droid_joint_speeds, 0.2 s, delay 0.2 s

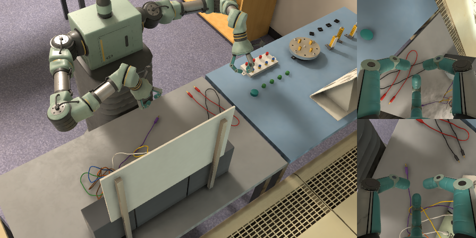R joints 89 29 -77 127 118 -87 125, 369 17 1054, 0 47 -88, 100 -3 -1, 27, tips 0 -22 132, 19 11 133, -18 11 132. L joints 61 81 -42 113 109 -93 -131, 492 448 1088, 55 -9 -83, 82 -12 56, 26, tips 0 21 133, 18 -10 133, -18 -11 133. Torso joints 384. Base. Camera 1300 -538 2317, -49 37 -79, 57 82 3

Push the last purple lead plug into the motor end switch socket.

[-0.18, -0.09, -0.13, -0.22, -0.03, 0.14, 0.36, 0.81, 0.000, 0.000, 0.000, 0.000, 0.000, 0.000, 0.000, 0.000, 0.000, 0.02, -0.01, 0.00, -0.01, 0.02, -0.03, 0.01, 0.81, 0.000, 0.000, 0.000, 0.000, 0.000, 0.000, 0.000, 0.000, 0.000, -0.006, 0.000, 0.000, 0.00]
